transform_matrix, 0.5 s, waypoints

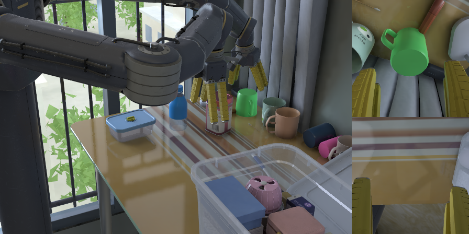R 561 0 248, 0 0 -100, 45 -89 0, 110. L 675 538 113, 13 20 -97, -89 46 -3, 98. Camera 622 -1170 809, -11 89 -44, 99 13 1
right matrix: 0.894 0.448 0.001 0.561 0.448 -0.894 0.000 0.000 0.001 0.001 -1.000 0.248; gripper: 0.110
left matrix: -0.440 -0.888 0.134 0.675 -0.864 0.459 0.204 0.538 -0.243 -0.026 -0.970 0.113; gripper: 0.098

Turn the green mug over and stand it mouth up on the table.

right matrix: 0.894 0.448 0.001 0.561 0.448 -0.894 0.000 0.000 0.001 0.000 -1.000 0.249
left matrix: -0.394 -0.916 0.075 0.678 -0.901 0.401 0.167 0.541 -0.183 -0.002 -0.983 0.111
